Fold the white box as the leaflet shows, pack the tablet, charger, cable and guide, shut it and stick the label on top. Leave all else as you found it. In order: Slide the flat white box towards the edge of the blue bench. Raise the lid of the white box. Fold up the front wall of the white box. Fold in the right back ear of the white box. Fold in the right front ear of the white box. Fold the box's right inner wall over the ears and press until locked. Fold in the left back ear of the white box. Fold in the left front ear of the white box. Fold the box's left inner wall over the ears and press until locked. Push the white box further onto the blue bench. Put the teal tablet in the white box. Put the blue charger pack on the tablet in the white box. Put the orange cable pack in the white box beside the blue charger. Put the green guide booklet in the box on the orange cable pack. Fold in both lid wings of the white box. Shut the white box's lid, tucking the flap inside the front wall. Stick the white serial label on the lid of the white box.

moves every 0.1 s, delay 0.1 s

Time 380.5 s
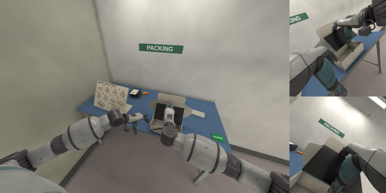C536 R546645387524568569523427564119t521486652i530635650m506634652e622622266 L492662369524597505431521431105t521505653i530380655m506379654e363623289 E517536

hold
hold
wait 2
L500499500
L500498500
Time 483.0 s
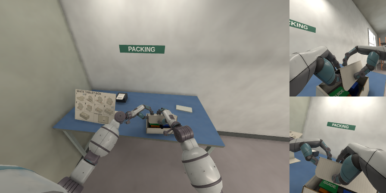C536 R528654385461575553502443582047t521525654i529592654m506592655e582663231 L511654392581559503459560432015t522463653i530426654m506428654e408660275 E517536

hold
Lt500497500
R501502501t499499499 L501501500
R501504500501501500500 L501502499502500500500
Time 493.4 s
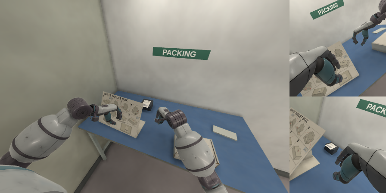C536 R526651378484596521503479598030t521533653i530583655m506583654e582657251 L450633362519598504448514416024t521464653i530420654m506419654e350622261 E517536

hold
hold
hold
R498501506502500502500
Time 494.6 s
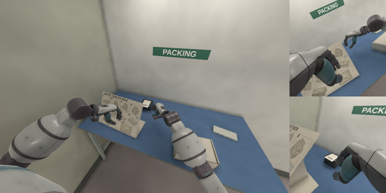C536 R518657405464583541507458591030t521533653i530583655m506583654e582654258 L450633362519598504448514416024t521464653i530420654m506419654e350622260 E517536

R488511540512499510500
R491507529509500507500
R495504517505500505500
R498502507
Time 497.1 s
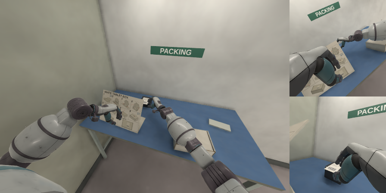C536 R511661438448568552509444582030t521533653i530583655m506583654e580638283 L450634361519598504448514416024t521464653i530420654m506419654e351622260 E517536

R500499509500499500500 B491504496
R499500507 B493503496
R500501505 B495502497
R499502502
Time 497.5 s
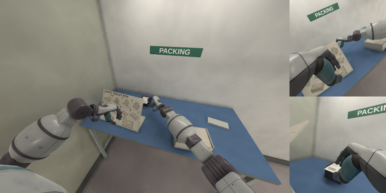C536 R511661441447568551508444582030t521533653i530583655m506583654e581634287 L450634362519598504448514416024t521464653i530420654m506419654e351622260 E517536

B499500500
R501499501
hold
hold
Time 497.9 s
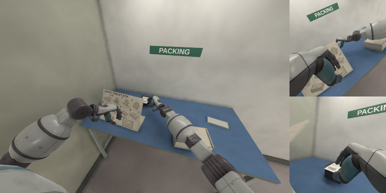C536 R510661442447568551508444582030t521533653i530583655m506583654e580633287 L450634361519598504448514416024t521464653i530420654m506419654e350622260 E517536

hold
R498503502502501500500
R495507504506503500500
R491514506510506500500
R488519509513508499500t500502500i500498500m500499501
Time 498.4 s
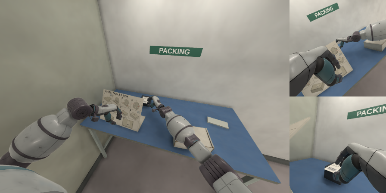C536 R510662443448566554509441580030t521533653i530583655m506583654e576635286 L450634362519598504448514416024t521464653i530420654m506419654e350622260 E517536

R487521512516508499500m500500501
R488520513516507499500t501507499i500495499m500499500
R490517514513506499500t500502500i500497500m500497500e467488516
R493511514510504499500t500502499m500498499
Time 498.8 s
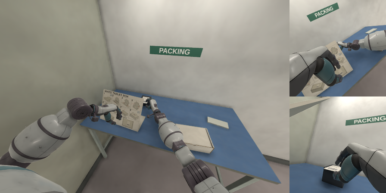C536 R505670448455553572516425565026t522536653i530581655m506583655e557641285 L450633362519598504448514416024t521464653i530420654m506419654e351622260 E517536

R497505514506502499500t500507498i500495499m500496499
R497503512t500499500i500499500m500499500
R497501511t500503500i500497499m500498500e491481518
R498500509500500500500t500496502i500503501m500500501e493482516
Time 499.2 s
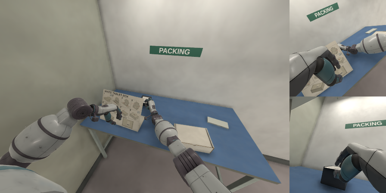C536 R503673454458546578517419556017t522541652i530576654m506579654e548632295 L450634362519598504448514416024t521464653i530420654m506419654e350622260 E517536

R499500506t500497501e494487511
R499500504e497493506
Re499497503
hold
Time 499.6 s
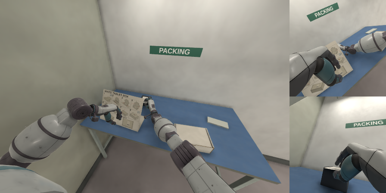C536 R502672457458545578517419556022t521537653i530579655m506579655e546626300 L450634361519598504448514416024t521464653i530420654m506419654e350622260 E517536

hold
hold
hold
Rt500504500i500495500m500496500
Rt500506500i500494500m500494500
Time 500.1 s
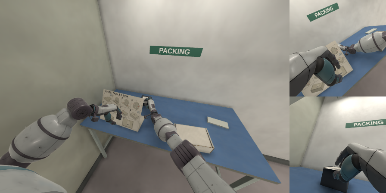C536 R502673457458546578517419556022t521537653i530579655m506579655e546626300 L450634361519598504448514416024t521464653i530420654m506419654e350622260 E517536

Ri500493500m500494500
Rt500505500i500493500m500494500
Rt500504500i500493500m500494500
Rt500505500i500493499m500499499
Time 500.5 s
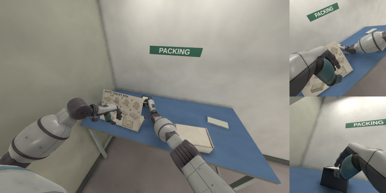C536 R502672457458546578517419556008t522543653i530570655m506572655e546626300 L450634361519598504448514416024t521464653i530420654m506419654e350622260 E517536

R500501500t500501500i500497499m500498499
Rt500506498i500496498m500495498
Rt501512496i500493497m500492497
Rt501516494i500490496m501491496
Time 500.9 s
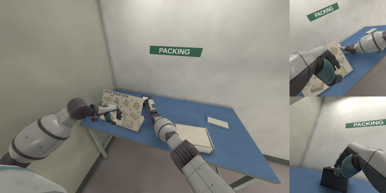C536 R503672457458546578517419556002t522546653i530565654m506572655e546626300 L450634362519598504448514416024t521464653i530420654m506419654e350622260 E517536

R500501500
R500500501i499490496m501491496e503498501
Re504498502
R501499501i499490496
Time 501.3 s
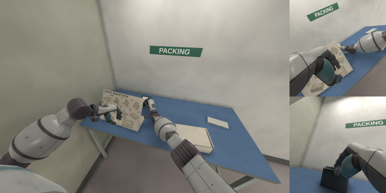C536 R503672457458545578517419556000t522549652i530564654m506571655e546626300 L450634361519598504448514416024t521464653i530420654m506419654e350622260 E517536

hold
R500499501e504498501
R500499501m500493497e504497502
Rt501510497i499492497m500494498e503498501
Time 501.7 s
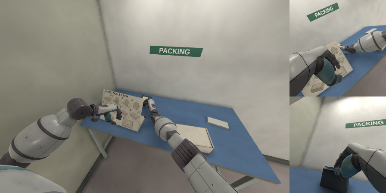C536 R503671457458545578517419556000t522549652i530564654m506570655e548625301 L450633361519598504448514416024t521464653i530420654m506419654e350622260 E517536

R501499500t501512496i499491496m500494497
Ri500490496
Rt501513495m500493497e501497502
R500500500
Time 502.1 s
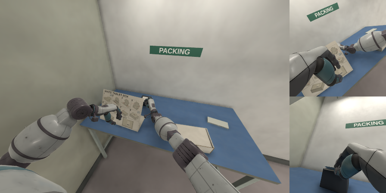C536 R503671457458546578517419556000t522549652i530564654m506569654e549625301 L450633361519598504448514416024t521464653i530420654m506419654e350622260 E517536

R500498500t501511497i499492497m500495498
R500499498t501512496i499490496m501495497e509504498
R500494497501500500500t501510497i499491497m501495498e514505496
R500490495502500500500t501512496i499490496e517506494
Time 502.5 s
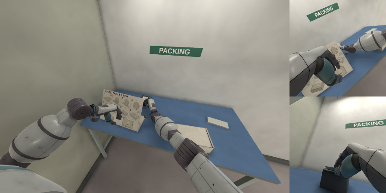C536 R503670457458546578517419556000t522549652i530564654m506569655e550624301 L450634361519598504448514416024t521464653i530420654m506419654e350622260 E517536

R501486492503499500500t501510496i499491496e520507493
R503484490505498500500t500508498i500493497m500497499e523504494
R507480490507497500500i500493497e528500496
R513477491507496500500t501509497e533498496
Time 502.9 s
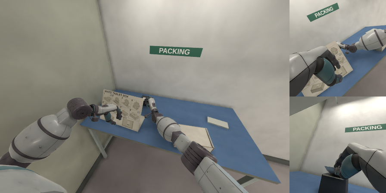C536 R504664454457541580516416552000t522549652i530563654m506568655e559627299 L450633362519598504448514416024t521464653i530420654m506419654e350622260 E517536

R518474493505496501500t501511496i499491496m500496498e534497495
R520474493504497501500t501512496i499490496e532496495
R516479495503497501500t501513495e525496496
R510487497502498500500t501510496i500491496e515497498
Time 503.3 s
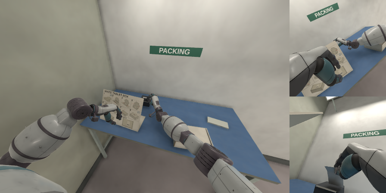C536 R511653451453535581514412546000t522549652i530564654m506568654e572626296 L450633362519598504448514416024t521464653i530420654m506419654e350622260 E517536

R504495499501499500500t501508497i500492497m500497498
R501497500
R500500500i499493497m500498499
hold
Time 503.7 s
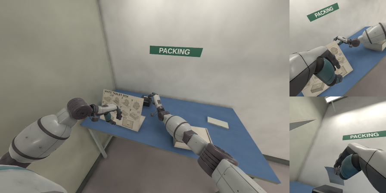C536 R513651450452534581514412545000t522548652i530563654m506567654e577626295 L450634362519598504448514416024t521464653i530420654m506419654e350622260 E517536

hold
hold
R504499493
R510498485
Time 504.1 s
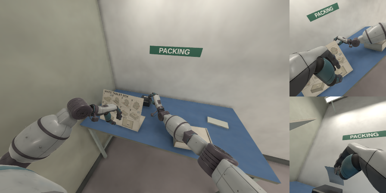C536 R513650450452534581514412545000t522548652i529563654m506568654e577626295 L450634362519598504448514416024t521464653i530420654m506419654e350622260 E517536

R520496473i500492497
R526493463500499500500
R530493457500498500500
R531493455501498500500t501510496i500491496m500497498e546509459
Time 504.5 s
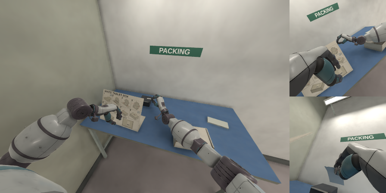C536 R521648437452535580513412546000t522548652i530563654m506568654e589632284 L450634361519598504448514416024t521464653i530420654m506419654e350622260 E517536

R530493454501498499500t501512496i499490496m500496498e545506459 L501500500
R530493454t501513496e542503458 L504501501500501500500
R531493454500498500500e540501457 L514502501500503501500
R532492455500498500500i500489496e539496458 L526502501500505501500
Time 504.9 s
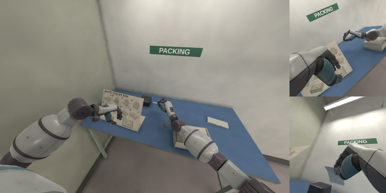C536 R534645417451535580511412546000t521549652i529563654m506567654e607637265 L452634362520598504447514416024t521464653i530420654m506419654e351622261 E517536

R531494455e539493459 L540504503501507502500
R532494456500498500500e538488460 L550505504501508502500
R534497457e538484460 L553506504501509502500
R537496459e538479463 L554504503501510502500
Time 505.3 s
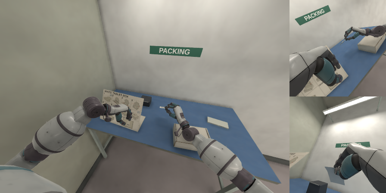C536 R548642398450536579510412546000t522548652i530563654m506567654e622635246 L469636363517599503438513423024t521464653i530420654m506419654e357625273 E517536

R538499460e536475464 L554505502501510502500
R540500461e534472465 L553505503501509501500
R541500462e533470466 L553504503501509501500
R541502462e531469467 L553506503501509502500
